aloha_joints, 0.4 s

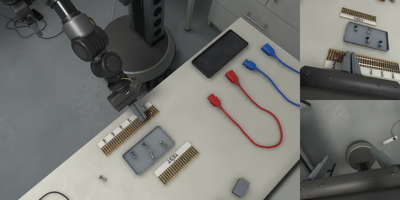R joints 135 -16 -120 77 -55 51 -172, 488 85 106, 0 0 -100, 0 -100 0, 110. L joints 120 -13 121 123 12 -2 70, 406 600 32, 0 71 -71, 100 0 0, 2. Torso joints 495. Camera 549 836 822, -24 -30 -92, -75 66 -3
[2.101, -0.233, 2.109, 2.148, 0.214, -0.029, 1.218, 0.02, 2.357, -0.283, -2.090, 1.344, -0.966, 0.894, -3.005, 1.00, 0.495]

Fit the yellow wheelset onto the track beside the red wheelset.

[2.091, -0.233, 2.113, 2.150, 0.212, -0.039, 1.226, 0.05, 2.357, -0.283, -2.090, 1.344, -0.966, 0.894, -3.005, 1.00, 0.495]
